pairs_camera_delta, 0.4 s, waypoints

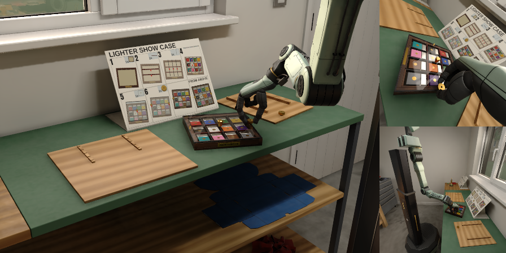R 219 -28 1522, 0 92 39, -94 -14 32, 15, tips 18 40 148, 30 75 149, 7 73 149, -13 50 70. Base. Camera 629, 1 -92 -40

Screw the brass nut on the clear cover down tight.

position x=-3 y=-1 z=-1 rotation rx=+0.2 ry=+29.9 rz=+13.2 grip=-15 thumb thumb_x=+3 thumb_y=+16 thumb_z=-5 index index_x=-1 index_y=-7 index_z=-2 middle middle_x=+0 middle_y=-6 middle_z=-2 ring ring_x=+0 ring_y=+1 ring_z=-2 | base forward=+0 left=+0 turn_left=+0.0
